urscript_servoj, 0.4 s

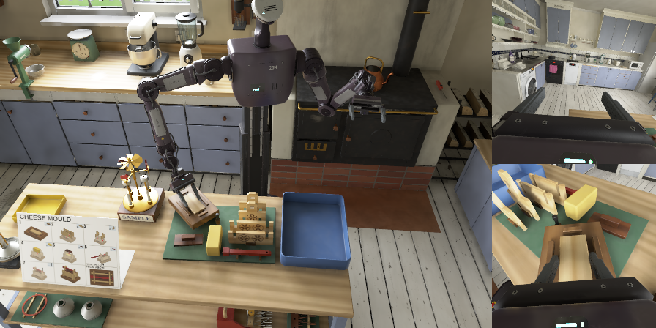R joints 26 82 -100 94 28 11 -114, 360 -373 80, 65 37 -66, 49 -87 0, 61. L joints -8 23 55 136 -69 -7 -116, 468 370 527, 95 -30 -7, -30 -95 4, 110. Torso joints 892. Base. Camera 1654 -300 1409, -75 11 -66, 16 99 -2
servoj([0.4470, 1.4269, -1.7416, 1.6406, 0.4881, 0.1912, -1.9972]) # right
rq_move(115) # right
servoj([-0.1425, 0.4037, 0.9611, 2.3719, -1.1957, -0.1238, -2.0253]) # left
rq_move(0) # left
set_torso([0.892])
set_base([0.000, 0.000, 0.0000])

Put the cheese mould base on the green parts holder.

servoj([0.4254, 1.3748, -1.7452, 1.5814, 0.5211, 0.1972, -1.9882]) # right
rq_move(138) # right
servoj([-0.1438, 0.4022, 0.9636, 2.3720, -1.1963, -0.1213, -2.0263]) # left
set_base([0.000, 0.000, 0.0001])
